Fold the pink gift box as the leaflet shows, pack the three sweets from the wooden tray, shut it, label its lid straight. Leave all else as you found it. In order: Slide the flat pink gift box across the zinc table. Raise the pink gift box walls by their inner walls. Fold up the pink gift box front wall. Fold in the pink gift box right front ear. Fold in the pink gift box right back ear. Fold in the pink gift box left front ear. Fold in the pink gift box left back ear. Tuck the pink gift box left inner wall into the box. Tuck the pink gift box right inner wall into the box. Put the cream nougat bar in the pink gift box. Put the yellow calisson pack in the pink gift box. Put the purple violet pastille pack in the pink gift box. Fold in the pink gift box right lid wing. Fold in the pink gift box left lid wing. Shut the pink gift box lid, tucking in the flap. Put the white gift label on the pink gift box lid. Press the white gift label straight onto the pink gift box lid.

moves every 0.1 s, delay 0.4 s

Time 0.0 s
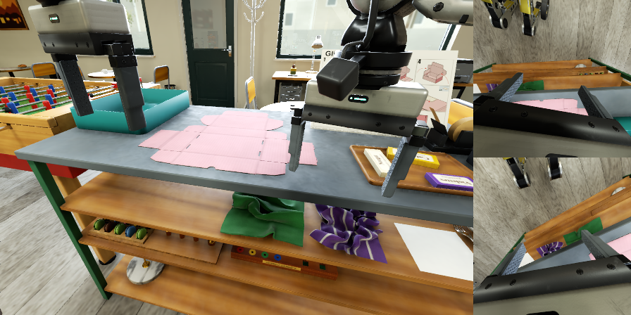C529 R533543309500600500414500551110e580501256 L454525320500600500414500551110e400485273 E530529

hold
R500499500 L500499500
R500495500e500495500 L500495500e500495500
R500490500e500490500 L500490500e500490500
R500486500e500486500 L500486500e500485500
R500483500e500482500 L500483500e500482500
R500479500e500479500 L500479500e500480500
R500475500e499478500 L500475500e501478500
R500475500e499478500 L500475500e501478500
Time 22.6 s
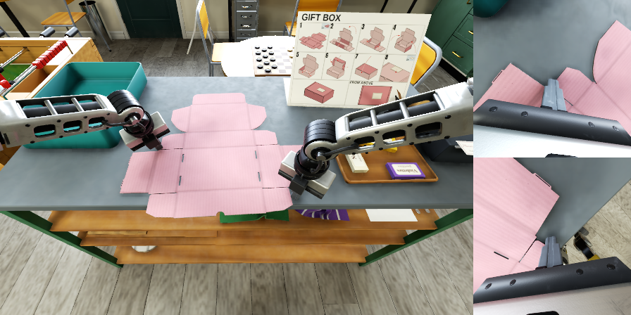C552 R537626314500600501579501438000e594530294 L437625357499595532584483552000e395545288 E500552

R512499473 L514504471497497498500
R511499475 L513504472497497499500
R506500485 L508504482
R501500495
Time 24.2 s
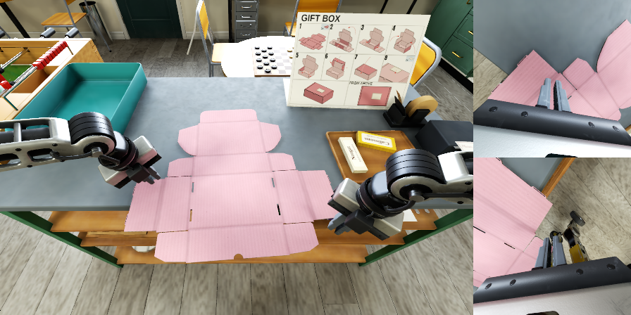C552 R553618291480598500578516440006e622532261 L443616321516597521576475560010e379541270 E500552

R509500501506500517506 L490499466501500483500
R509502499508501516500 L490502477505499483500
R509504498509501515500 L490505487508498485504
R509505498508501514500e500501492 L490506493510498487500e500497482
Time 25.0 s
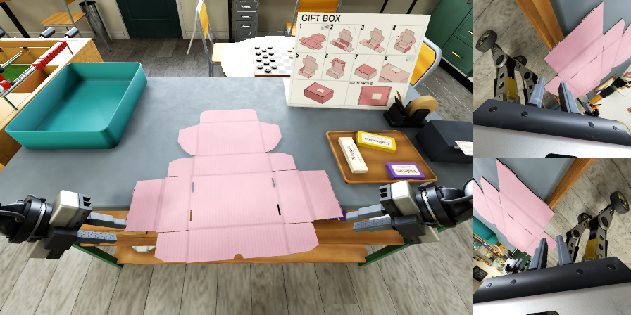C552 R562615293435575514559561447019e627531235 L434614287561578517556443560028e367528231 E500552

R506507500512504513505 L493507499513497488504
R506507501513504512500 L494507500514496488500
R506507502513505512500 L494508502514495489500
R504507502513505511500e495520514 L494509504515495490500
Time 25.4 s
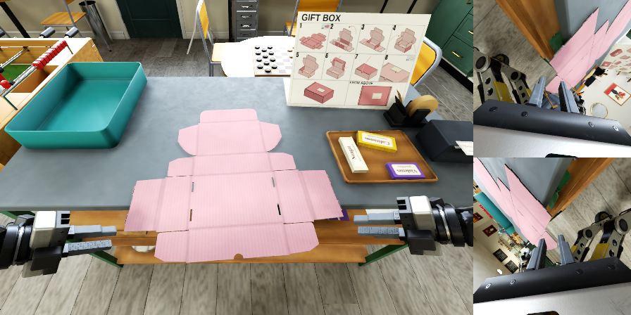C552 R566617291422558525543578454024e627532234 L430617285574561530541425551028e368530226 E500552

R503508503514506510504e495523512 L495508506516494491500e506522534
R502509503514507509500e493526515 L497508508516493492500e507528523
R500508505514507509500 L499509508515493493503e509532517
R494507508514506508500 L505508513515493493500e511534514
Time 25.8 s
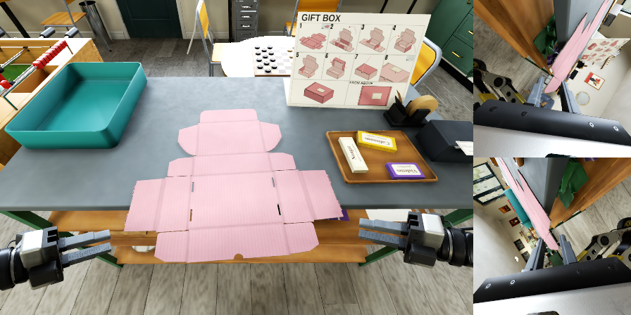C552 R569620291415536539524592468029e627536241 L427620285581539544523410537032e367533236 E500552

R486508513513506508500 L512508518514493492500e513535510
R476506520509504506500 L521505524510495494500e512529508
R466502525 L531502529
R471500520 L527501524
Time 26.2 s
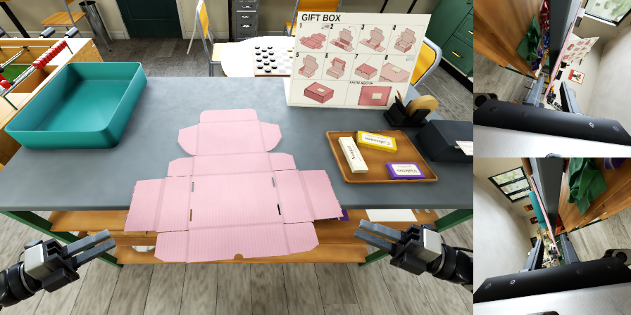C552 R570624293416514552508599487033e624547247 L426624288580516558509402515035e371544248 E500552

R487500508 L513500511
R498500501
hold
hold
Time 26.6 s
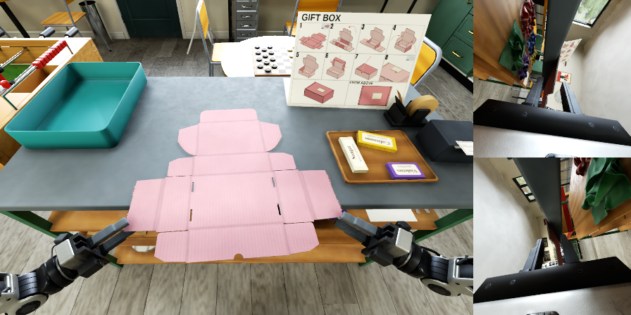C552 R559626301418500558500600501033e618558253 L435626298576500565500400500035e376557253 E500552

R500500500500500500467 L500500500500500500465
hold
hold
R500501500
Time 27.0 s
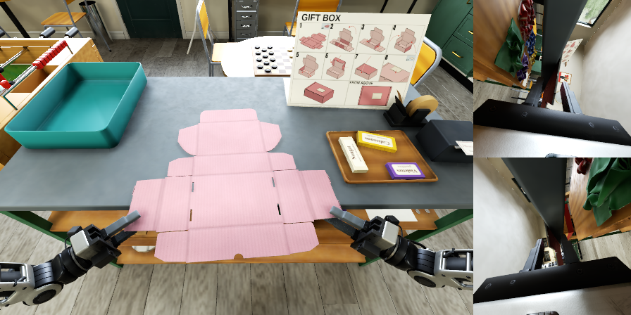C552 R556626304418500558500600500033e617558254 L438626301576501565500400501035e377558254 E500552

hold
hold
hold
R500496498495501500500 L500496500494501500500
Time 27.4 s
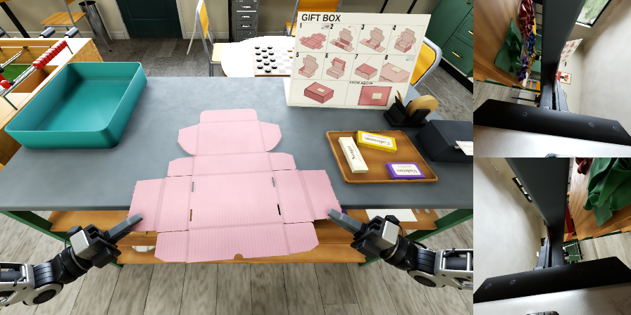C552 R556626304418500558500600501002e617558254 L438626301576500565500400500003e377558254 E500552

R500487495487502499500 L500488500487502500500
R501481493483502499500 L501483500483502499500
R502480491482502500500 L501481498482502499500
R501480490482502500500 L501481497481502500500
R501480489482502500500 L500482496481503500500
R501481489482501499500 L500483495481502499500
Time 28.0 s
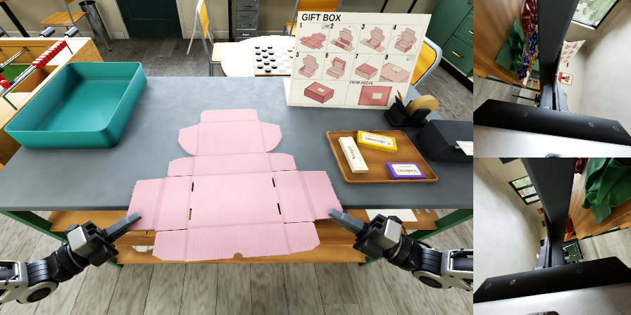C552 R556623303419506558501600491002e620553252 L438624301576506564500400509002e374553252 E500552

R501482491481500499500 L500484493481501499500
R500482492481500500500 L500485492480501500500
R500483492481500500500 L500485491480501500500
R500485493481499500500 L500486492481500499500
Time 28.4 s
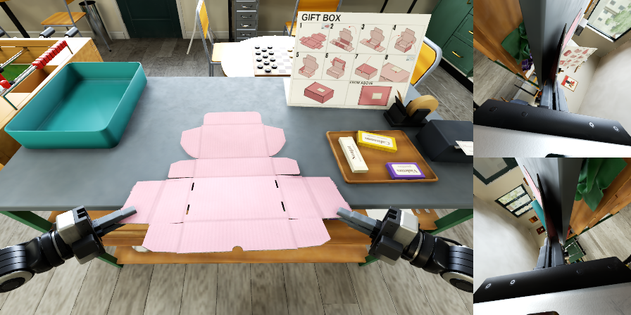C552 R556614298421522557500593464002e626540242 L438615301578523558501407536002e369540245 E500552

R500486495481500500500 L500487493481500499500
R501487496481500500500 L500488494480500499500
R501488496481500500500 L500489495480500499500
R501489497480500500500 L500490496480501499500
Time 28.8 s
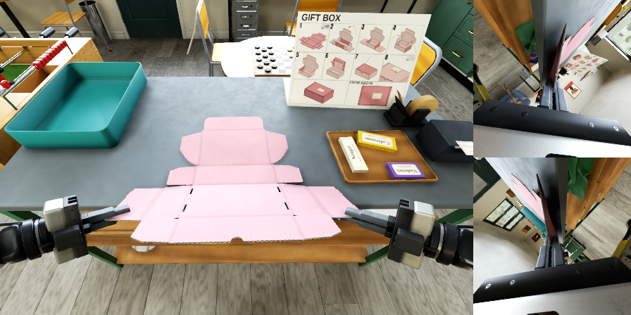C552 R556606294422537549500580440002e627530231 L438608297579538548501420560003e367531234 E500552

R501491499480500500500 L500491497480500500500
R500493501480500500500 L500493499480500500500
R500495503481500500500 L499495502480500499500
R500497506481500500500 L500498504480500499500
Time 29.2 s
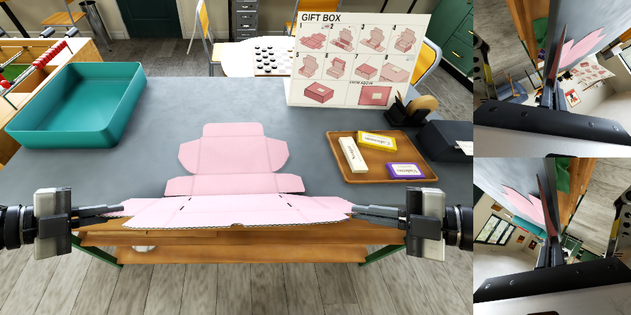C552 R556599293422549538500561420002e627524226 L438602295579549537500439580002e367527228 E500552

R501499509480500500500 L500499506480500499500
R501502511480500500500 L500501509480500500500
R501506513480499500500 L499504512480500500500
R501510516480499500500 L499507515479500500500
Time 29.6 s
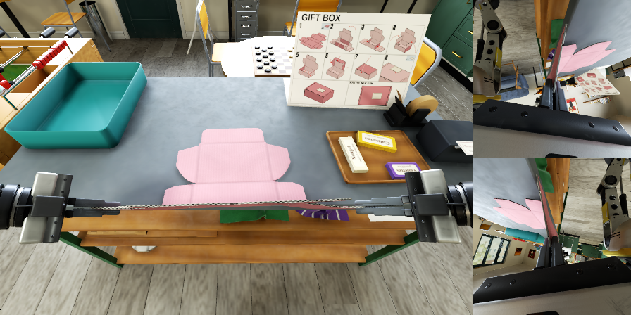C552 R556595293421558522500536407002e627523228 L438599295579558522501464593002e367526230 E500552

R501515519479500500500 L500510518478499500500
R502517519479500500500e491526536 L500512519478499501500
R500511521481500500500 L500508520481500500500e510514535
R499510522482500500500 L500508519483500500500
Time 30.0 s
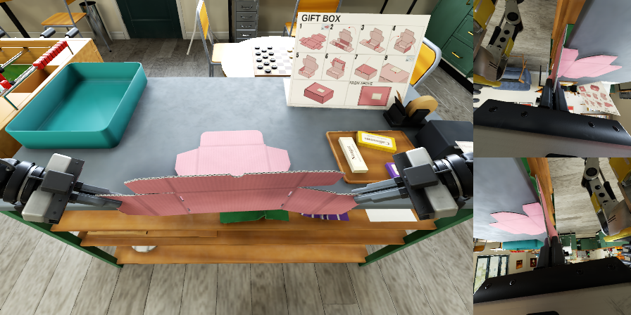C552 R556594299422562506499510400002e628530237 L439598299579561505501490600003e368532239 E500552

R500511522483501500500 L500508519483500500500
R500509517487501499500 L500507514487499500500
R500508509494502499500 L500505507495499501500
L500504503500499501500
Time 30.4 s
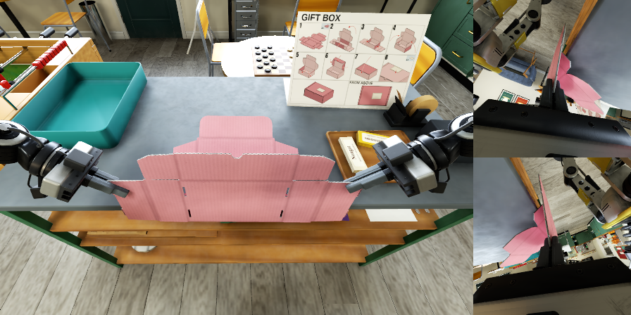C552 R557598307421560486500479402002e624541251 L438602306579560485501522597002e371540253 E500552

R500508502500502499500 L500505502501500501500
R500509503 L500505502500500501500
R500509503500502499500 L500506502500499501500
R500509502500502499500 L500506502
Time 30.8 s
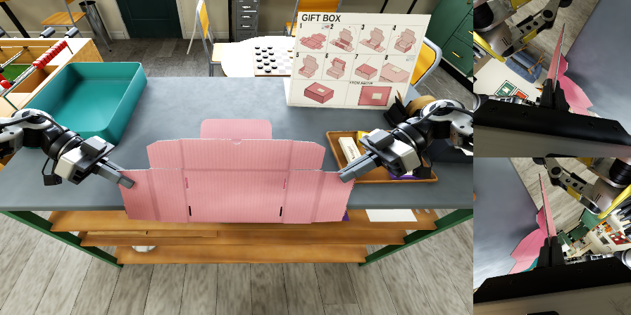C552 R557600313421556474502459409002e619548262 L438604312579555473501542591002e376544264 E500552

R500510502500502499500 L500507502501499501500
R500511503500502499500 L500507502
R500511503500502499500 L500508502501499501500
R500511502500502499500 L500508502501499501500
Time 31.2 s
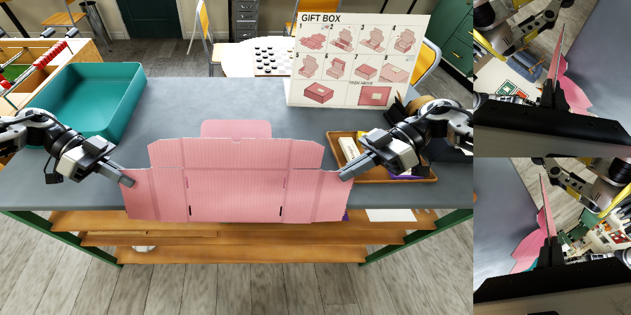C552 R556600314421555473502458409002e618548263 L438604313579554472502544590002e377545266 E500552

hold
L501507501502498502500
hold
hold
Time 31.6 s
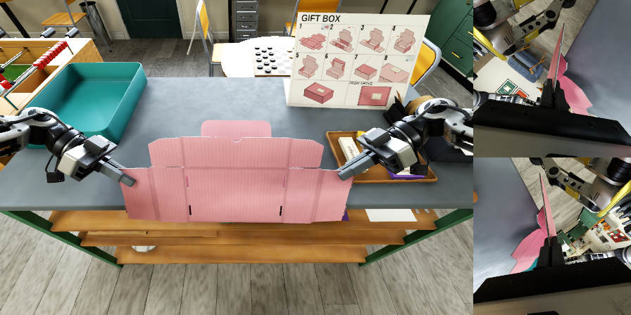C552 R556601315421554471502456410003e617549265 L438605314579553471502545589003e378545267 E500552

R500505496507497501500 L501502497508504499500
R500499492512492503500 L501496494514509497500
R500495491514490504500 L501491493515512497500
R500491492515488504500 L501488493515513497500
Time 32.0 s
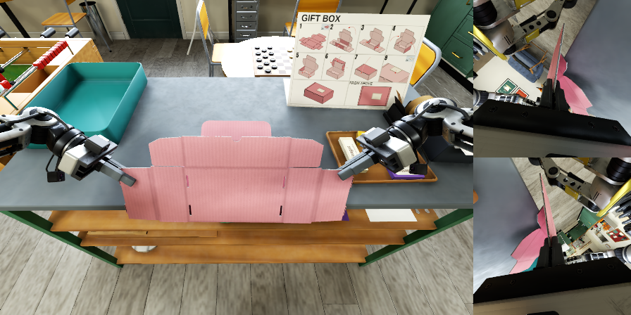C552 R557601315421554471502455411003e617549265 L438605314579553470502546589003e378545267 E500552

R499488492514487503500 L501488492515513497500
R498488492514487502500 L501488492514514497500
R498489491514486502500 L501489492514514498500
R498489491513486501500 L502490492513514499500
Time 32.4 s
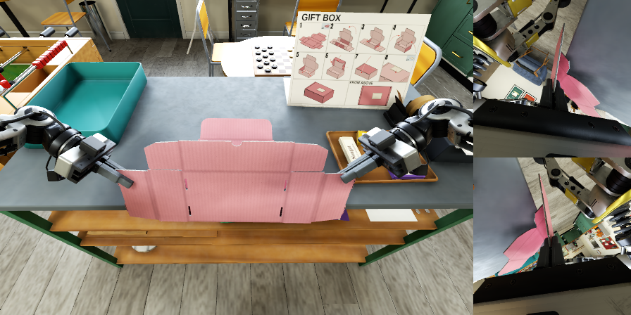C552 R556599312421554470513468406002e618548262 L439602311578554469514533593002e377544265 E500552

R497490492513486500500 L502491494513514500500
R497492493513486500500 L502492495513513500500
R497495495512486499500 L503495497513513501500
R497496497512486499500 L504496499513514501500
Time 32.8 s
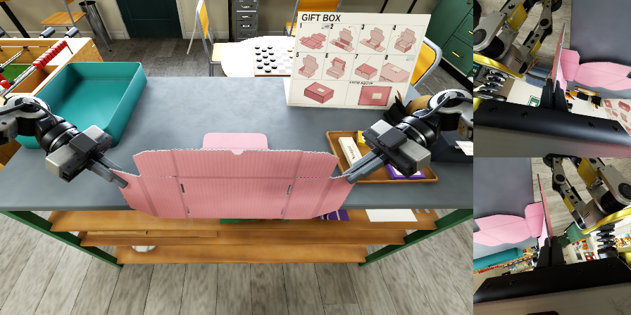C552 R556594308425558467533489406002e620546260 L439597308574558465534512593002e375542262 E500552

R496498499512486498500 L504497501513513502500
R496499501512487498500 L504498503513513503500
R496499502512487497500 L504499504513513503500
R495499503512487496500 L504499505513513504500
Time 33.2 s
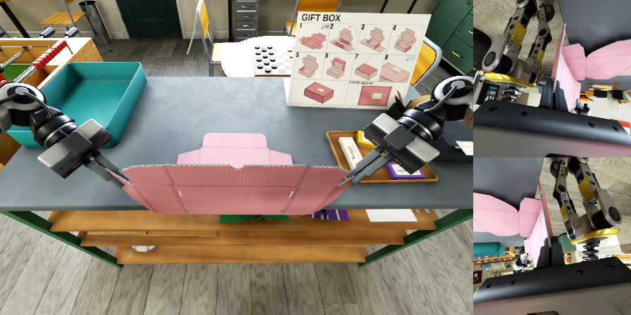C552 R555590305433565464552507415002e620544259 L440594305567565463553493585002e374540262 E500552

R495500504512488496500 L504500506513512504500
R495500506512488495500 L505500508513512505500
R495501507512488495500 L505501509514512505500
R495502507512489494500 L505502509514511506500
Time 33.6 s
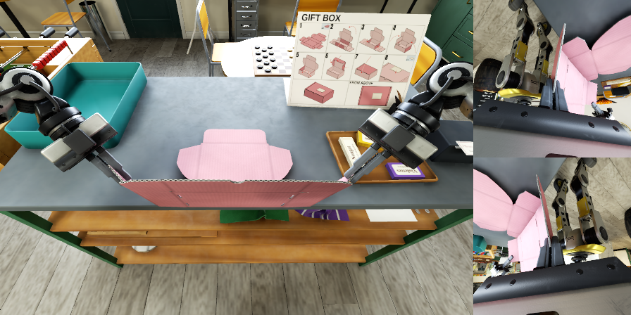C552 R554589305443574465569520430002e620543262 L441592306556574464570481569002e375539264 E500552

R495503507512489494500 L506502510514511506500
R495504508512489493500 L506502510514511507500
R494505508512490492500 L506503510514510507500
R494505508512491492500 L506504511514510507500
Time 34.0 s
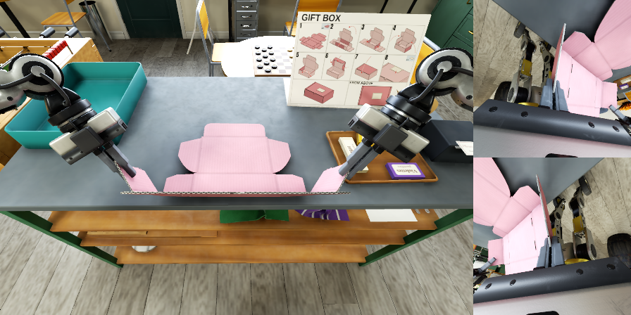C552 R552589308456585471583526450002e618543265 L443592309543585469583475550002e377539268 E500552

R494506509511491492500 L506506510514510508500
R494507509511491491500 L506506510514509509500e505495509
R494509508511492491500 L506506511514509509500e506498509
R494510507511492490500 L506507510514508509500e506501508
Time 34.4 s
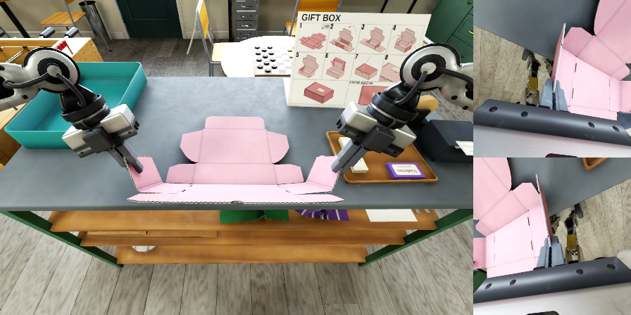C552 R550591312470594483592524471002e616543269 L445593314529594481593477530002e379538272 E500552

R494510507511493490500 L507509509515508509500
R494511508512494489500 L507510509515508510500
R494512507511494489500 L507510508515507510500
R495514506511495489500 L506512508515506510500
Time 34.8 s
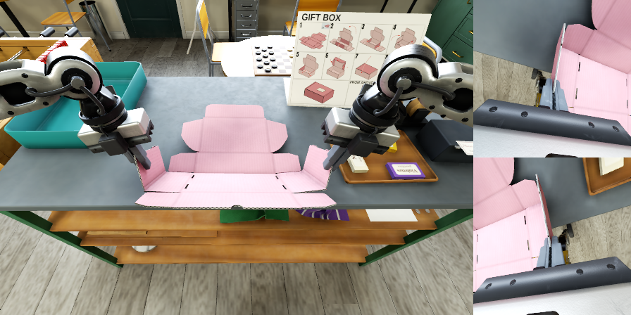C552 R548594316485599499598515488002e613544273 L447596318513599497598488512002e383538277 E500552

R496517506513497492500 L505514508516505507500
R498520506515499496500 L503517507518503503500
R499522504516501499500e502511493 L502519504519501500500
R500522502516501500500e503512491 L502519503519501499500
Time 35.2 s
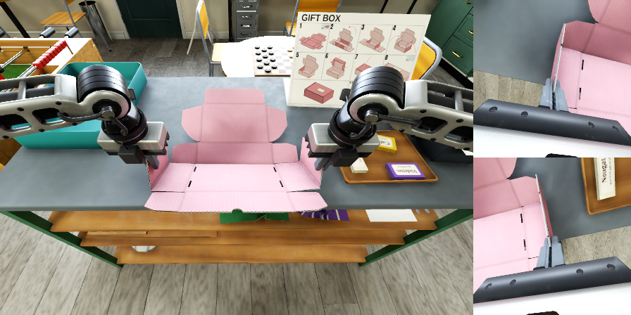C552 R545598319502598519600498501002e609546277 L449600322496599516600504500002e387539282 E500552

R500519500513501501500e502513491 L502517500516501499500
R500516498510501501500e500511493 L501514498513501499500
R498514498509501500500e499501502 L501513497511501499500
R502512498507500500540e497485511 L498511497509501499540
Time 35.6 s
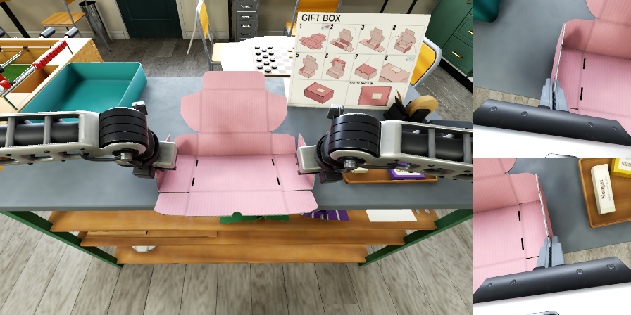C552 R544606322509590543599489503002e608551277 L450607325489591540599512499002e388544282 E500552

R511507500503500501540e505478505 L491506498504501499540
R519502500499501500540e509479498 L483502498501501499540
R520500499498501500540e510479496 L480501499500500500540
R517499500499500500540e508481496 L483501500500500500540
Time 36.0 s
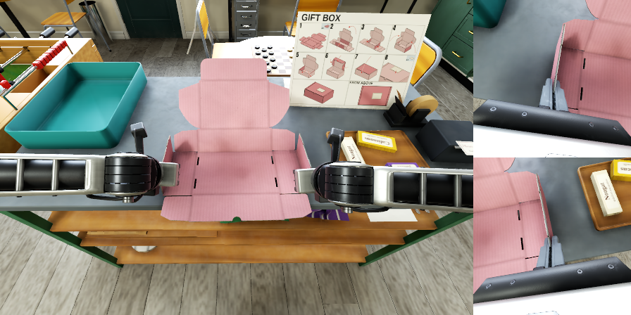C552 R544613322509580560599489500002e608554274 L450613325490580558599512501002e388550279 E500552

R510500500500500500523e504489498 L491500500500500500523
Re501496500
hold
L500501500
